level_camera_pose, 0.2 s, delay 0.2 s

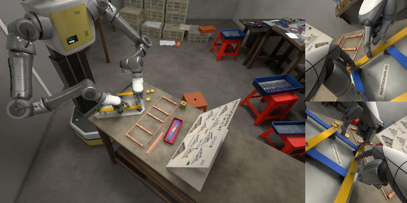R -198 773 606, 5 100 2, 99 -5 16, 0, tips 27 86 101, 31 119 131, 6 44 70, -11 41 63. L -86 760 688, 0 100 0, -15 0 99, 38, tips 12 -13 134, 17 -87 136, 7 -47 80, -11 -44 71. Base. Camera 822, 2 75 66, 100 -3 0
R451693402505600502599495516000t500500500i500500500m500500500r500500500 L479690422500600500485500599038t500500500i500500500m500500500r500500500 B500500500

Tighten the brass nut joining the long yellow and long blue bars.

R450696401500600500599500516000i497483504m501500499r500500501 L485690422500600500484500599037t501500500i498500499
